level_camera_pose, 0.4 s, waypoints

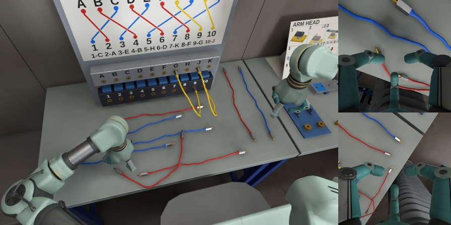R 415 609 440, 14 99 3, 22 0 -97, 42, tips 0 -29 133, 25 14 133, -25 14 133. L -150 805 320, 0 100 0, 29 0 96, 42, tips 0 29 133, 25 -15 133, -25 -15 132. Base. Camera 1698, 3 82 57, 100 -3 0
R604652360514599503522500403042t500500500i500500500m500500500 L462701330500600500529500596042t500500500i500500500m500500500 B500500500

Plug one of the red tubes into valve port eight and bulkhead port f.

L452661326490599498489501599042
